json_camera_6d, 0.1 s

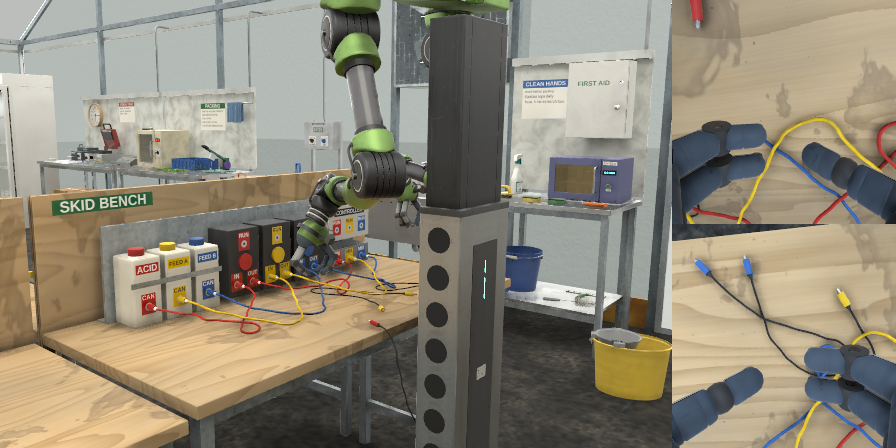R 259 8 2121, 19 98 -2, -65 12 -75, 27, tips 0 -23 129, 12 22 130, -12 21 131. L -58 139 1712, 3 97 23, -82 16 -55, 24, tips 0 21 130, 12 -20 131, -12 -20 130. Base. Camera 546, 0 -99 -16
{"right": {"position": [0.259, 0.008, 2.121], "rotation": [0.730, -0.155, -0.665, -0.655, 0.117, -0.746], "gripper": 0.027, "thumb": [0.000, -0.023, 0.129], "index": [0.012, 0.022, 0.130], "middle": [-0.012, 0.021, 0.131]}, "left": {"position": [-0.058, 0.139, 1.712], "rotation": [0.567, 0.174, -0.805, -0.823, 0.155, -0.546], "gripper": 0.024, "thumb": [0.000, 0.021, 0.130], "index": [0.012, -0.020, 0.131], "middle": [-0.012, -0.020, 0.130]}, "base": [0.000, 0.000, 0.000]}

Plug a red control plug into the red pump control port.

{"right": {"position": [0.258, 0.008, 2.121], "rotation": [0.730, -0.156, -0.665, -0.655, 0.117, -0.747], "gripper": 0.028, "thumb": [0.000, -0.023, 0.130], "index": [0.012, 0.022, 0.131], "middle": [-0.012, 0.022, 0.131]}, "left": {"position": [0.000, 0.142, 1.708], "rotation": [0.545, 0.154, -0.824, -0.836, 0.169, -0.522], "gripper": 0.024, "thumb": [0.000, 0.021, 0.129], "index": [0.012, -0.020, 0.131], "middle": [-0.012, -0.020, 0.130]}, "base": [0.000, 0.000, 0.000]}
